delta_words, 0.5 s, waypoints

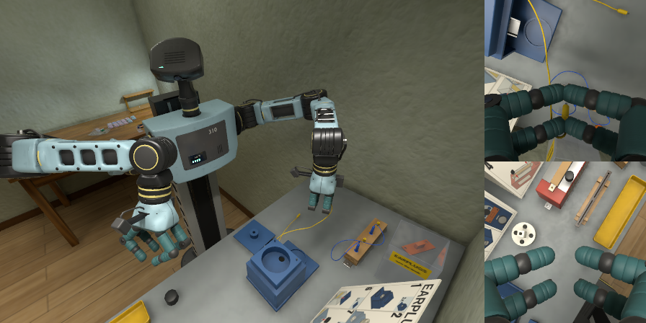R -210 404 263, -14 91 -39, -94 0 33, 16, tips 19 -16 109, 19 16 109, -19 16 109, -19 -16 109. L 197 493 469, 5 100 -3, 46 0 89, 0, tips 19 4 110, 19 -7 111, -19 -6 111, -19 6 111. Base. Camera 697, -4 55 83, 100 8 0

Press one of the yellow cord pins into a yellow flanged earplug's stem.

R right 0 close 1t500501500i500500500m500500500r500500500 L right 114 down 29 away 3 cw 1t500495497i500507495m500507495r500493495 B500500500
